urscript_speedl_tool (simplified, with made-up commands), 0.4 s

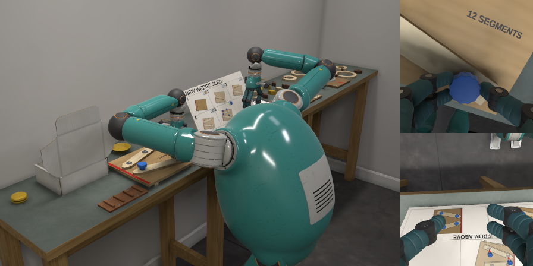R 236 697 1902, 0 100 0, -65 0 -76, 49, tips 0 -34 146, 12 32 147, -12 32 147. L -92 801 1648, 0 100 0, 40 0 92, 28, tips 0 23 145, 12 -23 146, -12 -23 146. Base. Camera 865, 0 40 92, 100 0 0

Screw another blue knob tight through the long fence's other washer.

right: speedl(in_tool([0.000, 0.000, 0.000, 0.00, 0.00, 0.00]), a=5)
right: rq_move(156)
right: set_thumb([0.000, 0.000, 0.000])
right: set_index([0.000, 0.000, 0.000])
right: set_middle([0.000, 0.000, 0.000])
left: speedl(in_tool([-0.004, -0.001, 0.001, -0.03, -0.01, 2.23]), a=5)
left: rq_move(228)
left: set_thumb([0.000, 0.000, 0.000])
left: set_index([0.000, -0.002, 0.000])
left: set_middle([0.000, 0.000, 0.000])
set_base([0.000, 0.000, 0.000])
